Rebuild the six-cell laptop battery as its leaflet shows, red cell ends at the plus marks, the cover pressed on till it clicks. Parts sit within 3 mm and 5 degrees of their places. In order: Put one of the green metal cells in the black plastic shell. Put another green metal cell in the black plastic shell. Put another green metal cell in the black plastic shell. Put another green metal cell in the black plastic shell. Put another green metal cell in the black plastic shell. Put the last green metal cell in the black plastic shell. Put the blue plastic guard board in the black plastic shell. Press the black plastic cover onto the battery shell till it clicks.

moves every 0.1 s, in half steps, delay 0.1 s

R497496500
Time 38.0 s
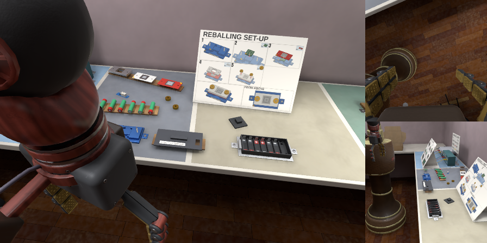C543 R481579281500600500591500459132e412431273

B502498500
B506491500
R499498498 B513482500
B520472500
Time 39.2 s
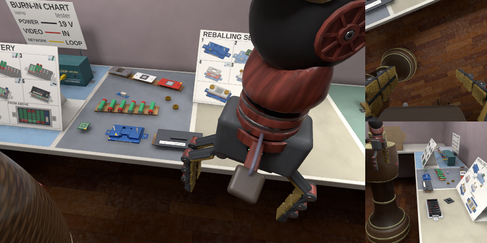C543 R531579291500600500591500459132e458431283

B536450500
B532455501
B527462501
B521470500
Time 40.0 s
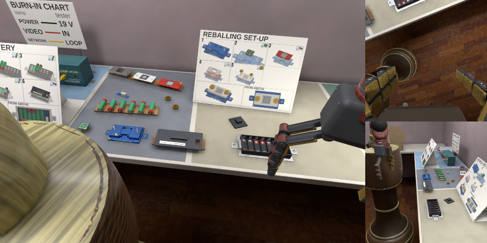C543 R564579299500600500591500460132e493430291

hold
hold
hold
R489502515500498500460
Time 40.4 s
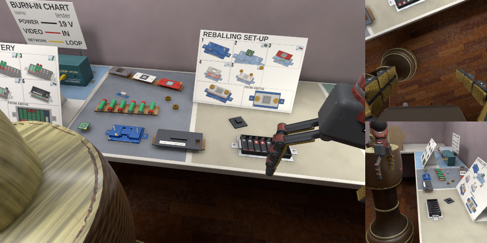C543 R563578298500600500591500460132e494431291

R471502534500498500460
R449508560500496500460
R436512579502494499500
R429516587502492499500
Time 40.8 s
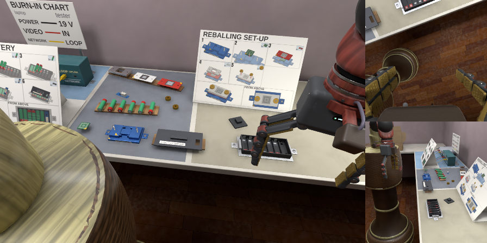C543 R557581308500600499592500461131e492430294

R432516587500492500460
R433518586501494502460
R433518589503494500460
R430518588503492500460
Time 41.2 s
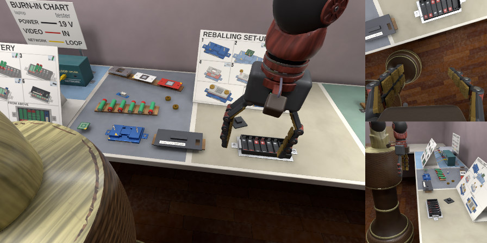C543 R545584324500600499594499466104e487430303

R430516588503492500460
R430516588501494502460
R432516587503494503460
R432518587504492502460
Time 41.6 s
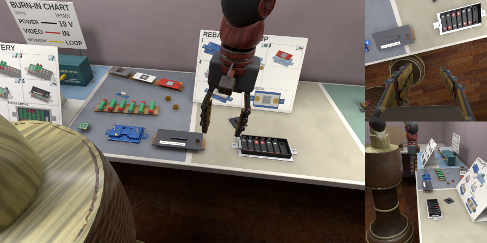C543 R529589345501600499596499471063e482431313

R432518587503492500468
R430516588503494500500
R432516590501494502500
R432516590501494502500
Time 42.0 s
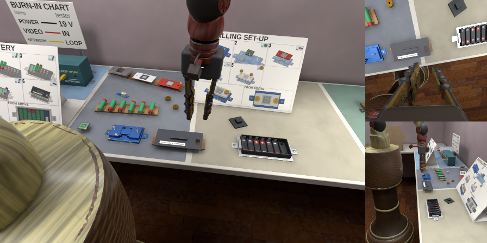C543 R516593364501600499597499475027e478433324

R433518589501492502500
R433516589504492502500
R433516589504494502500
R433516589503494500500
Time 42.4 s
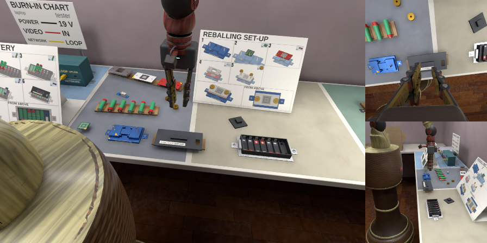C543 R503597380500600499598499480026e472437336

R433516589501494502500
R433518589501494502500
R436520589503492500500
R438530585503492500500
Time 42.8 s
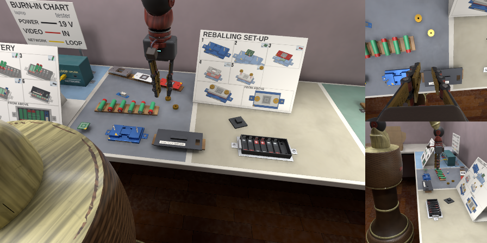C543 R488601401501600499599499485026e465443348

R444538577503494503500
R459548557503494503500
R475550536504494502500
R490542516503494500500
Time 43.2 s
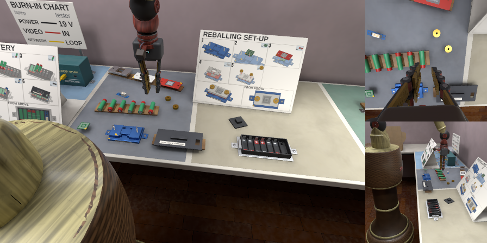C543 R477611415500600499599500490026e460452360

R497528505
R500514500
R500504497
hold
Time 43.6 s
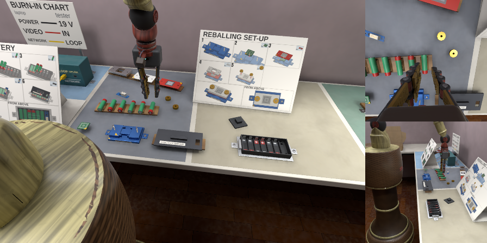C543 R476616417500600499600500492026e460457364

hold
hold
hold
R503494495
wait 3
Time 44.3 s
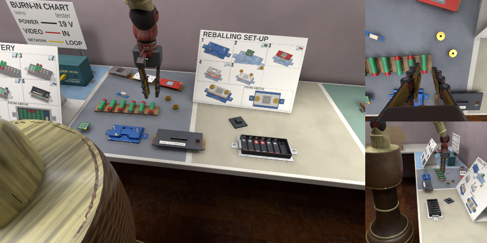C543 R477616417500600500600500491026e460457363

hold
R497522497
R495546497
R493562495
R494556499
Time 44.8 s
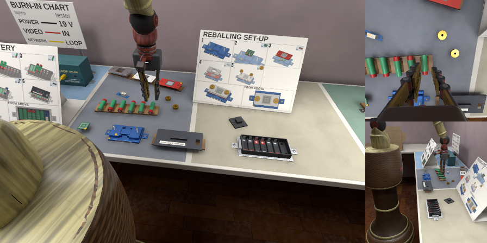C543 R476621416500600499600500492026e460461366

R496544495
R500530497
R502514496
hold
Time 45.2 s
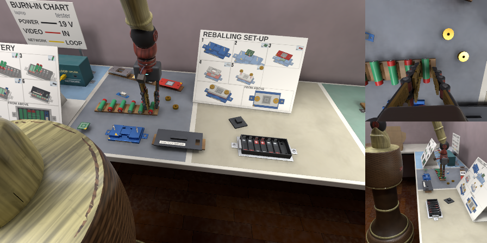C543 R475631417500600500600500492026e461468370

R502496499
hold
R502498499500500500474
R500496497
R500496497
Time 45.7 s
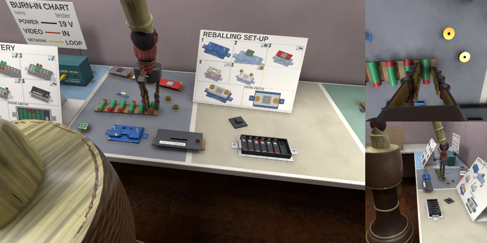C543 R475632417500600500600500491026e461469370

hold
hold
hold
hold
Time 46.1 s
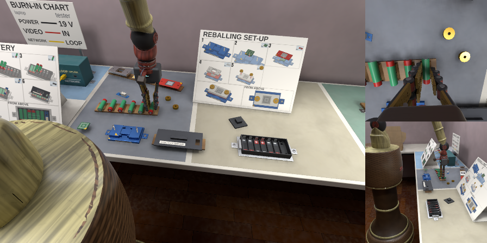C543 R475632417500600500600500492018e461469370

hold
hold
hold
R500476497
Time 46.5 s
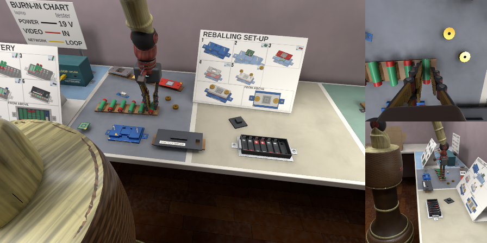C543 R475632417500600500600500492017e461469370

R505454496501500502500
R518424490501500504500
R536414478501500507500
R563426466500502510500
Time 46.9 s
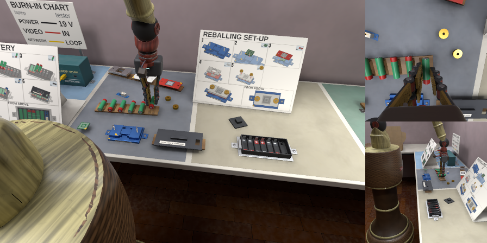C543 R477622415499600501600501492017e461463366

R584452454500502510500
R597478448499502511500
R600492449500500510500
R599500447500500510500
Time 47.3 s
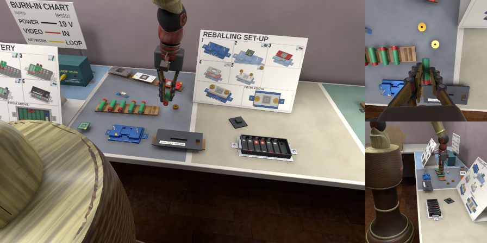C543 R492613408492600501599508491017e472455357

R598498445500500510500
R598496445500502510500
R599496447500502510500
R599498447500502510500
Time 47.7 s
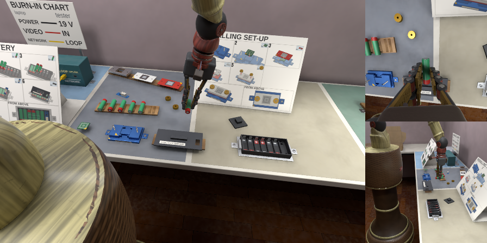C543 R515613396482598502598518490017e488457349

R599498447500502510500
R597496448500502510500
R597496448500500510500
R597496448500500510500
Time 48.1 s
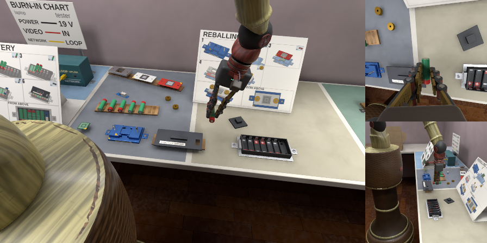C543 R536613385474596503596526489017e502462342

R596498450500500510500
R593506449500502510500
R587516452500502510500
R568532462500502510500
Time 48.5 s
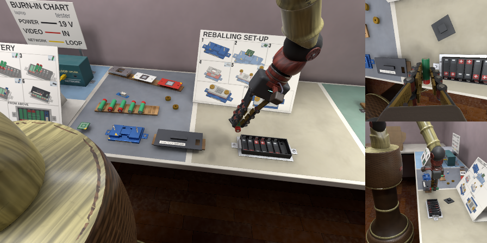C543 R554614375467594504594533489017e516471335

R542540476502500509500
R518538488501500504500
R505526496500500503500
R499512498
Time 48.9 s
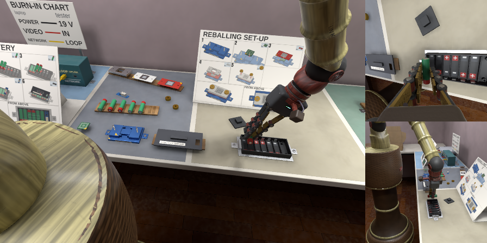C543 R565623369460591505591540489017e526484331

hold
hold
hold
hold
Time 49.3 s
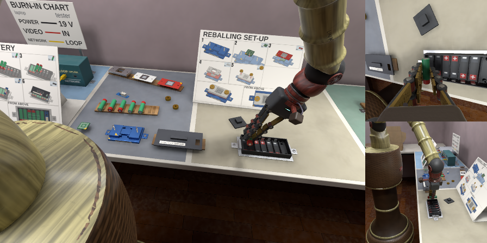C543 R565624369460591505591541489017e526486332

hold
R496496501
R493496501
hold
hold
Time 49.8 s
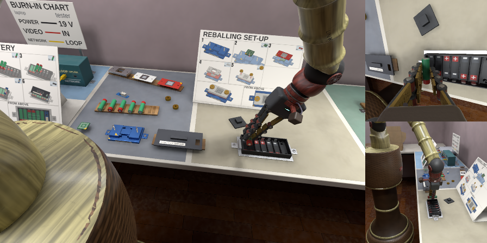C543 R565624370460591505591541488017e526486332

hold
R496512501
R493526501503500500500
R493530501
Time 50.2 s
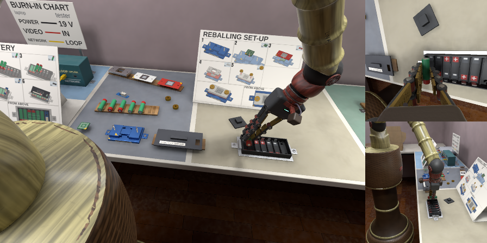C543 R564626370459591505591541489017e526486332

R497518500502500499500
R499510498
R496508498
R497504500
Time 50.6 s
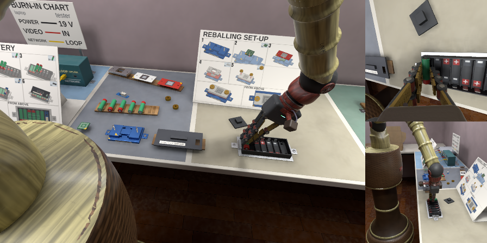C543 R564630370459591506591541489017e527490332

hold
hold
R497498500500500500515
hold
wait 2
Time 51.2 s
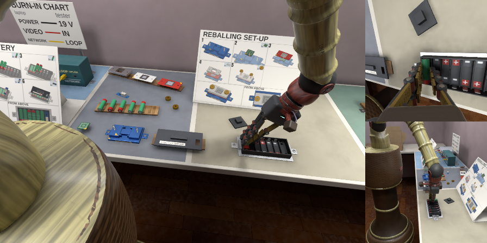C543 R564631370459591505591541489017e528491333

hold
hold
hold
hold
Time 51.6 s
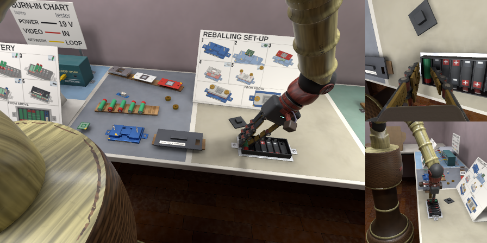C543 R564631370459591505591541489031e528491333

hold
hold
R496476498500500500494
R493452501
R478424508500500497500
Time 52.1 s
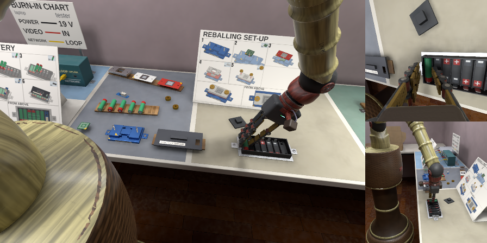C543 R564629370459591505591541489032e527490333

R455414514501500494500
R426428527499498493500
R404454535498498491500
R392480542498498491500
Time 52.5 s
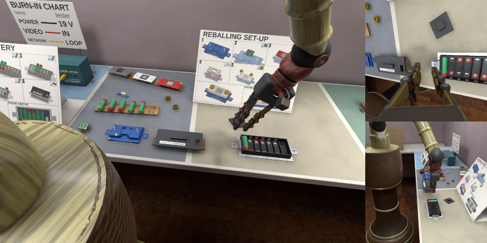C543 R556615373463593506592537489026e519474333

R393492544499500493500
R391498541499500493500
R392496539499500493500
R392494539500498490500
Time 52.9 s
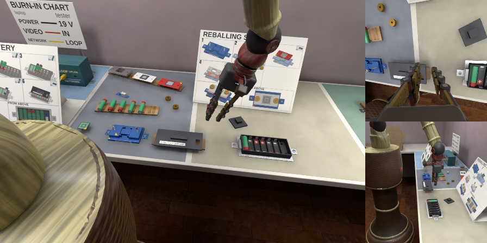C543 R534614382469595504594531489026e505464340

R391496541500498490500
R392496542501498492500
R392496542499500493500
R392496542499500493500
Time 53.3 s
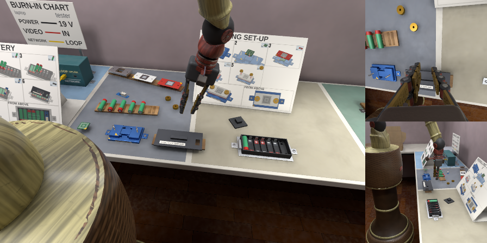C543 R509613392477597503597523490026e490457346

R391498541499500493500
R394496541501498492500
R394496541501498492500
R394496541501500492500
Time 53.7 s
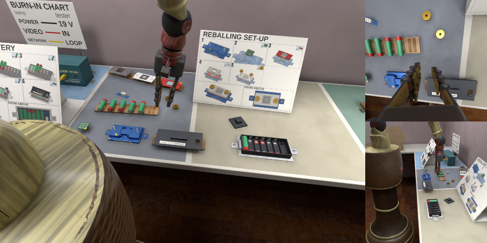C543 R487613401484599502598516491026e475454353

R394496541499500493500
R394496541499498493500
R397498541499498493500
R398504540501500492500
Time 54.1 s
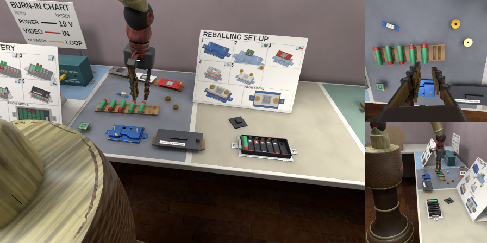C543 R464613411491600501599509491026e459453359

R404510538501500492500
R420522529499498493500
R444530520499498493500
R471532509501500494500
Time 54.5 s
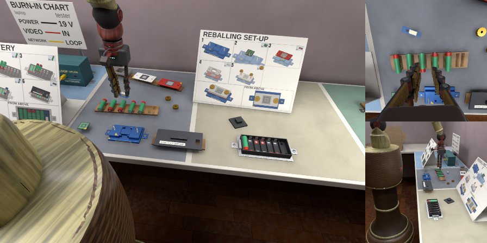C543 R446617418498600500600502492026e444455365

R490526503
R500514497
hold
hold
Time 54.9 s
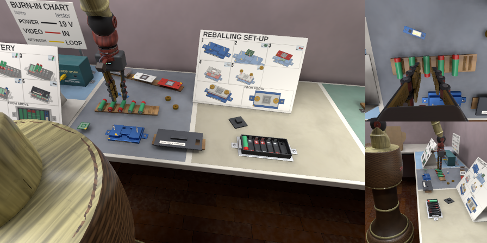C543 R443622419500600500600500492026e440460369

hold
hold
hold
R503496497
R505496496
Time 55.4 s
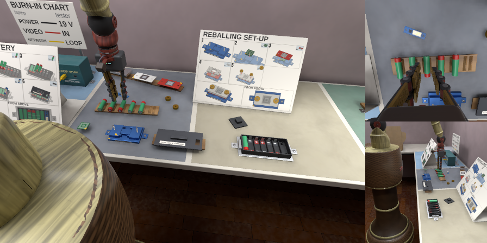C543 R443622419499600500600501492026e440460369

hold
hold
hold
R500522497
R502546496499500498500
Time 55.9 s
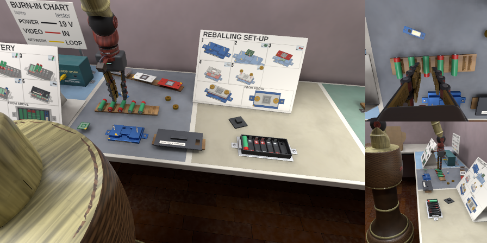C543 R443622419499600500600501492026e441460369

R502550493499500498500
R500532497
R500514497
hold
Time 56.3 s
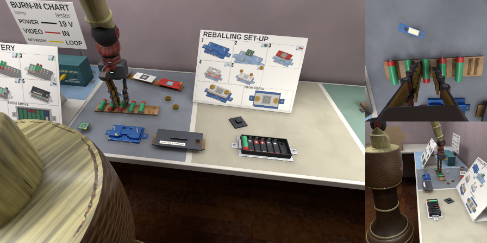C543 R444631419500600500600500492026e441467373

hold
hold
R500498497500500500474
hold
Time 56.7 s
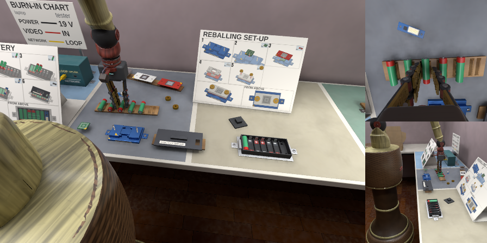C543 R444632419500600500600500492026e441468373

hold
hold
hold
hold
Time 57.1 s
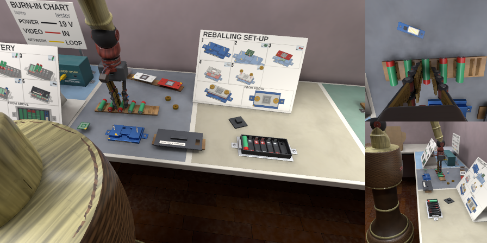C543 R443632419500600500600500492018e440468373

hold
hold
hold
hold
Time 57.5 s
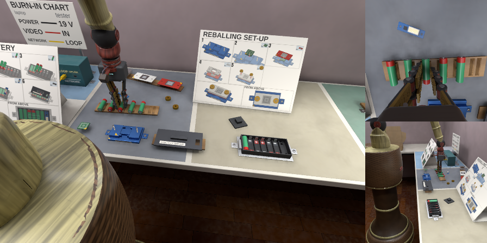C543 R443632419500600500600500492017e440468373

R500476497
R505452496
R518424490501500502500
R537414482
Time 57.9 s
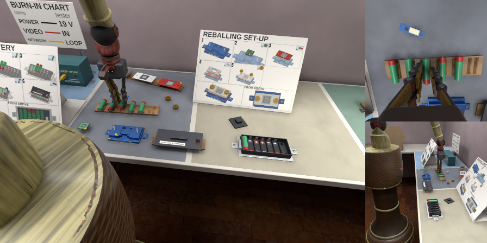C543 R444628419500600500600500492017e440464371

R566426474501502504500
R590452465499502506500
R603478459499502506500
R605492460499500506500
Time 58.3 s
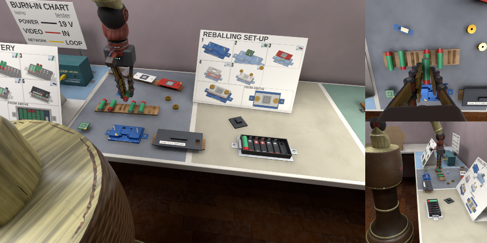C543 R456614414497600501600503491017e449453362

R602498457
R604498456500500503500
R602496454500502503500
R605496455501502504500
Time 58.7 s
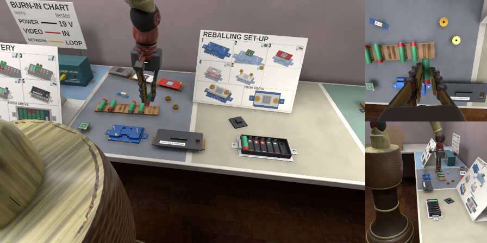C543 R477613406493600501599507491017e464452357

R605498458501502504500
R605498458500500503500
R605498458500500503500
R605496458500500503500
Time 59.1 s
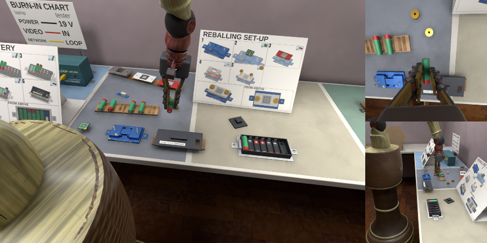C543 R496613398489599502599511490017e478453351

R604498456500502503500
R602498457500502503500
R603496459500500503500
R603496459500500503500
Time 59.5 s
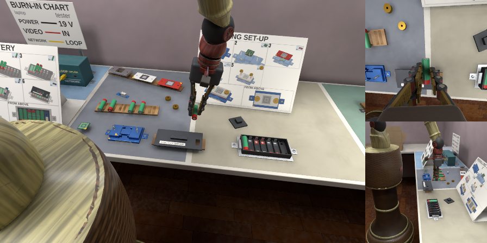C543 R521613388486599502598514489017e492456344

R603496459500502503500
R601498459499502506500
R602498460
R602500460500500503500
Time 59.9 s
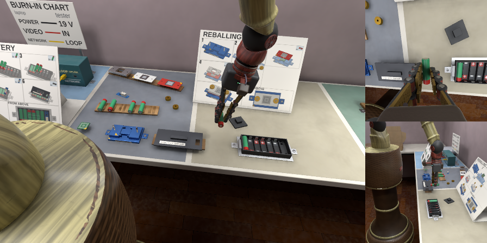C543 R543613379482598503598518489017e505461338

R598510461500500503500
R587522464501500504500
R564538473500502503500
R540546483500502503500
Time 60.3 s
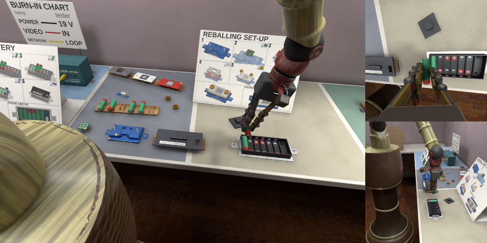C543 R563616371478597503597522489017e517471333

R516542492
R503530497
R497512500502500499500
hold
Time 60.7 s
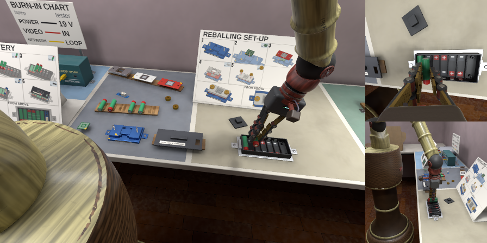C543 R569625369476597503596524488017e523480332

hold
hold
hold
hold
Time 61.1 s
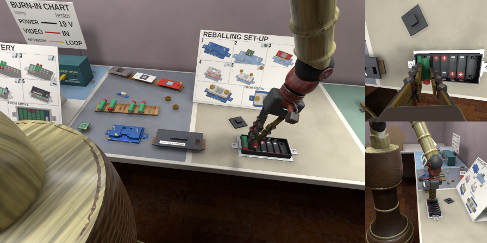C543 R569626369476597503596524488017e523481332

hold
R494494499
hold
hold
hold
